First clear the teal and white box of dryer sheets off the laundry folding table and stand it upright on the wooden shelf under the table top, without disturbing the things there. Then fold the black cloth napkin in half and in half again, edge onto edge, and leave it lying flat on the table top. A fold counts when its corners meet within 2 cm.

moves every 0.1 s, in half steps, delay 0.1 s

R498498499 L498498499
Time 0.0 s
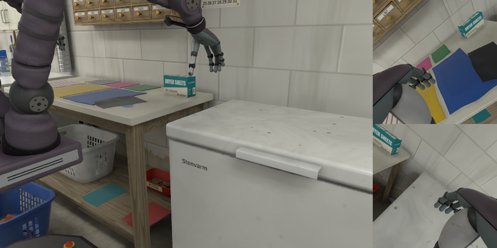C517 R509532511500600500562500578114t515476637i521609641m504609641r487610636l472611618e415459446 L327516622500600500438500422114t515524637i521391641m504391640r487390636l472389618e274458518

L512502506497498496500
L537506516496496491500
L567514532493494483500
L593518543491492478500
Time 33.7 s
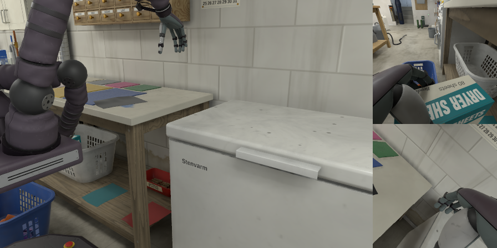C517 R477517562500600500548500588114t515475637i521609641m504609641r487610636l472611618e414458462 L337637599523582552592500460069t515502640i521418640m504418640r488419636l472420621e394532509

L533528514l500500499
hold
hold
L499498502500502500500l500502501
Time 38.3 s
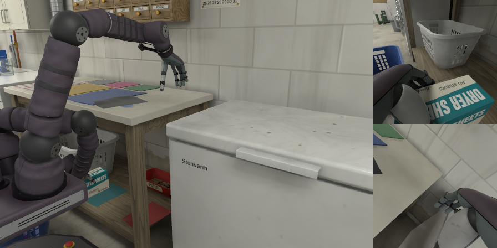C517 R477554562500600500548500588114t515475637i521609641m504609641r487610636l472611618e414496462 L361691610540582541572500431069t516502640i521418640m504418641r488419636l473419621e395582519

L598556550500538500500e493534557
L594554550501538498500e491520580
L578550542503534499500e488522577
L562546533503528499500r500503499l499500500e486520571
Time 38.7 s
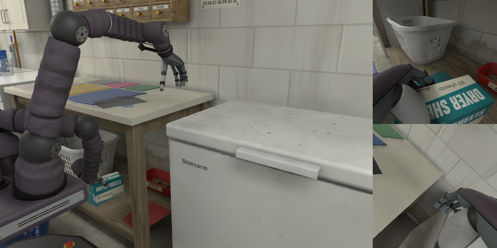C517 R477554562500600500548500588114t515475637i521609641m504609641r487610636l472611618e414496462 L381702619549582530553500415069t516502640i521418640m504418641r488419636l473419621e394589531

L545544525500518500500e486520558
L534546522500510500500e485522551
L523552516e484526550
L516554513e481530551
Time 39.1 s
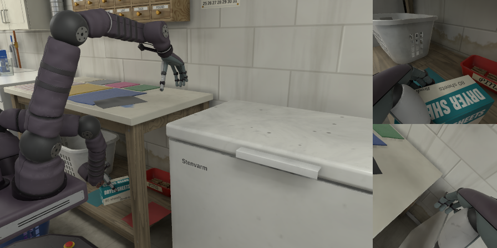C517 R477554562500600500548500588114t515475637i521609641m504609641r487610636l472611618e414496462 L388709623551582525543500410069t516502640i521418640m504418641r487419636l472419621e392592538

L511552510e480528548
L505546507e479526546
L503536504e482518540
L499528502e485512535
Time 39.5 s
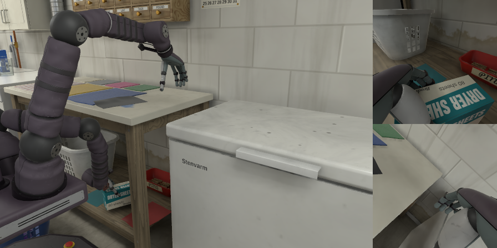C517 R477554562500600500548500588114t515475637i521609641m504609641r487610636l472611618e414496462 L391719625552582525543500410069t516502640i521418640m504418641r487419636l472419621e388597548

L500520500e487510529
L500518500e488508523
Le492506516
hold
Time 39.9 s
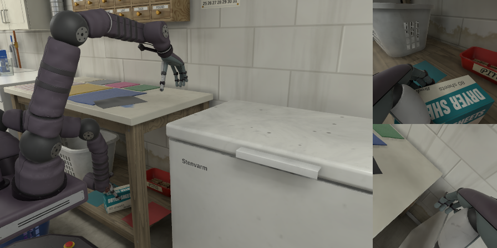C517 R477554562500600500548500588114t515475637i521609641m504609641r487610636l472611618e414496462 L391723625552582525543500410069t516502640i521418640m504418641r487419636l472419621e386599552

L498500499
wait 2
Lt499487500
Lt499490500i500507500m500502500r500502500
L500500500t500497500i500502500m500501500r500501500
Lt500501500i500499500m500499500r500499500l500499500
Lt500503500i500497500m500497500r500497500l500496500
Lt500505500i500495500m500495500r500495500l500494500
